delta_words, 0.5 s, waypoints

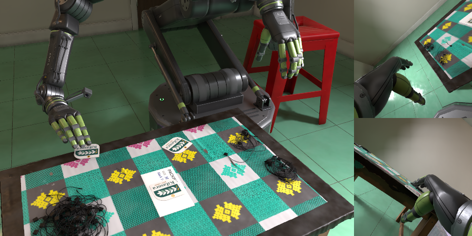R -244 510 633, 41 67 -62, 37 -75 -55, 96, tips 15 -12 123, 21 102 125, 4 105 125, -13 107 122, -28 104 102. L 255 348 779, 0 100 0, -39 0 92, 96, tips 15 12 123, 21 -106 124, 4 -106 125, -13 -107 122, -28 -104 102. Camera 901, 0 55 83, 100 0 0

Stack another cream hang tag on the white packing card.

R right 8 up 18 near 12 tipnear 8 cw 8 tipright 5 close 1t500500500i500504499m500501500r500500500l500500500 L right 0 tipaway 0
